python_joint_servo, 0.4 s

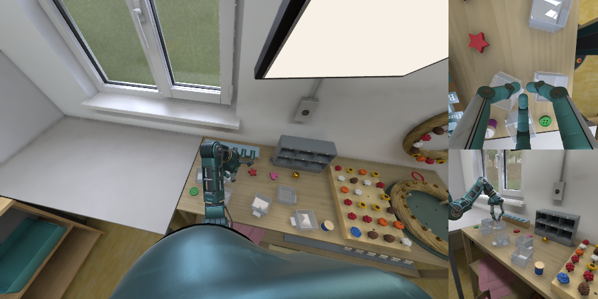R joints 15 18 110 -37 -102 -148, 432 -178 105, -13 -8 -99, -40 91 -2, 14, tips 0 -15 152, 13 7 152, -13 8 153. Torso joints 676. Base. Camera 102 -25 765, 59 -21 -78, -33 -94 0
arm.servo_j([0.264, 0.315, 1.926, -0.641, -1.780, -2.591])
arm.gripper.move(0.014)
arm.move_thumb(0.000, -0.015, 0.152)
arm.move_index(0.013, 0.007, 0.152)
arm.move_middle(-0.013, 0.008, 0.153)
torso.move(0.676)
base.move(0.000, 0.000, 0.000)

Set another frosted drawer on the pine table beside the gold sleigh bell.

arm.servo_j([0.161, 0.410, 1.748, -0.663, -1.773, -2.538])
arm.move_thumb(0.000, -0.016, 0.152)
arm.move_index(0.013, 0.008, 0.152)
arm.move_middle(-0.013, 0.008, 0.152)
